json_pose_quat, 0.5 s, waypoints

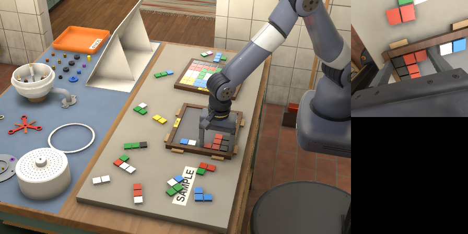R 426 294 56, 1 1 -100, 100 -1 1, 84. Base. Camera 261 1429 1035, 20 -77 -61, -97 -26 0
{"arm": {"position": [0.426, 0.294, 0.056], "rotation": [0.002, 0.709, 0.705, 0.006], "gripper": 0.084}, "base": [0.000, 0.000, 0.000]}

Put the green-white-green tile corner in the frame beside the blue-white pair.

{"arm": {"position": [0.467, 0.275, 0.072], "rotation": [-0.002, 0.638, 0.770, 0.005], "gripper": 0.064}}
